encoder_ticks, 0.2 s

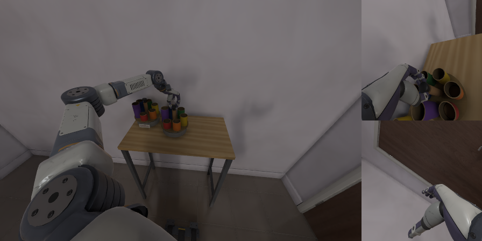R joints 28 36 -13 143 -7 -76 131, 536 -244 412, 88 47 11, 46 -88 5, 96, tips 15 -12 123, 21 106 124, 4 106 125, -13 107 122, -28 104 102. L joints 103 74 -102 75 101 -56 -13, 599 529 198, 0 1 -100, -98 20 1, 24, tips 15 -27 125, 24 -66 126, 6 -67 125, -10 -41 57, -22 -41 51. Torso joints 701. Head 41 37. Camera 116 56 587, 61 52 -60, 65 -76 0
2368,2462,1905,3673,1969,1185,3533,96,15,-12,123,21,106,124,4,106,125,-13,107,122,-28,104,102,3224,2890,887,2902,3192,1415,1897,24,15,-27,125,24,-66,126,6,-67,125,-10,-41,57,-22,-41,51,701,2510,2468

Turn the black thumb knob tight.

2368,2461,1904,3673,1969,1185,3533,96,15,-12,123,21,106,124,4,106,125,-13,107,122,-28,104,102,3167,2836,949,2751,3383,1302,1518,9,16,-46,119,22,-56,123,6,-59,122,-10,-42,57,-21,-41,51,701,2510,2468
